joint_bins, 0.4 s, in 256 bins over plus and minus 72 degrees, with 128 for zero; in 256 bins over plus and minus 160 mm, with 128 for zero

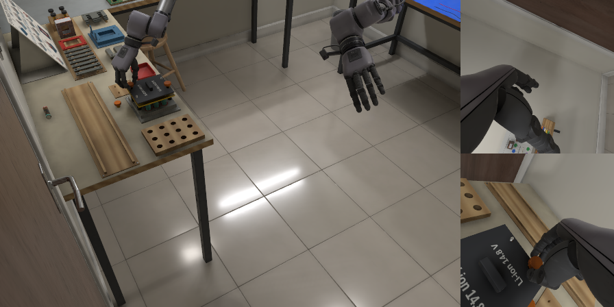R joints -27 31 89 9 -28 34, 307 -494 900, 0 1 -100, 95 -32 -1, 19, tips 14 31 124, 22 64 126, 5 65 125, -12 42 56, -28 39 51. L joints -10 20 122 159 57 -169, 480 332 1119, 34 53 -78, -92 2 -39, 96, tips 15 12 123, 26 -105 124, 5 -106 125, -16 -106 122, -40 -102 103. Torso joints 698. Base. Camera 1427 305 1778, -68 -25 -69, -32 95 -2

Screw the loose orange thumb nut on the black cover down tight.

142 110 123 84 79 208 11 128 128 128 128 128 128 128 128 128 128 128 128 128 128 128 128 128 128 128 128 128 255 128 128 128 128 128 128 128 128 128 128 128 128 128 128 128 128 128 128 128
